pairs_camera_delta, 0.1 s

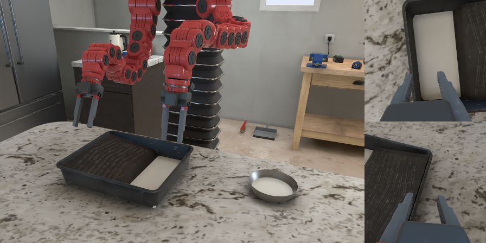R -329 7 962, -11 96 -27, -98 -6 19, 40. L -31 48 859, -11 98 17, -91 -16 37, 40. Camera 507, 1 -92 -38

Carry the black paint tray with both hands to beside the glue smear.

R: position x=+14 y=+20 z=+0 rotation rx=+13.8 ry=+9.1 rz=+0.5 grip=-2 | L: position x=+21 y=+30 z=-12 rotation rx=-4.5 ry=-2.0 rz=+1.2 grip=-2
